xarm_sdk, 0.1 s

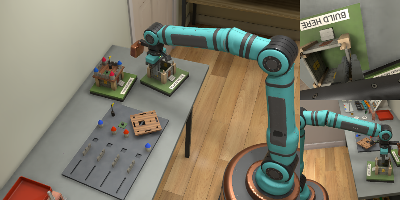R 664 -310 79, 0 0 -100, 48 88 0, 9. Camera 491 995 1214, 11 -69 -71, -99 -12 -4
arm.set_servo_cartesian([663.8, -310.3, 78.9, 179.9, 0.0, 151.5])
arm.set_gripper_position(68)

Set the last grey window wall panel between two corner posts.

arm.set_servo_cartesian([663.7, -310.6, 78.5, 179.5, -0.1, 151.5])
arm.set_gripper_position(126)
